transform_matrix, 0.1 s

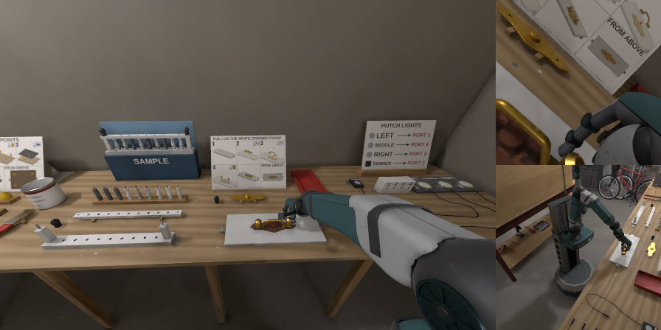R 519 117 905, 0 0 -100, 98 21 0, 2, tips 1 34 125, 28 59 125, 7 44 69. Base. Head 12 31. Camera 28 191 1453, 84 17 -52, 20 -98 0
matrix: -0.214 0.977 0.003 0.519 0.977 0.214 0.001 0.117 0.000 0.003 -1.000 0.905; gripper: 0.002; thumb: 0.001 0.034 0.125; index: 0.028 0.059 0.125; middle: 0.007 0.044 0.069
base: 0.000 0.000 0.000
head: 0.201 0.544

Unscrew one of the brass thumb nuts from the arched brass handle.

matrix: -0.212 0.977 0.004 0.520 0.977 0.212 0.001 0.117 0.000 0.005 -1.000 0.904; gripper: 0.005; thumb: -0.003 0.032 0.125; index: 0.032 0.062 0.125
